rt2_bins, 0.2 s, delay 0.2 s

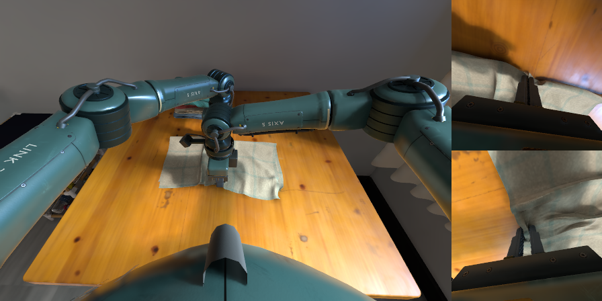R 423 16 764, 0 1 -100, 100 -4 0, 14. L 584 13 768, -1 -1 -100, -3 -100 1, 2. Base. Head 0 46. Camera 109 0 1210, 70 0 -72, 0 -100 0

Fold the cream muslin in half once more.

0 129 128 128 128 130 128 237 128 128 128 128 128 128 247 128 128 128 128 128
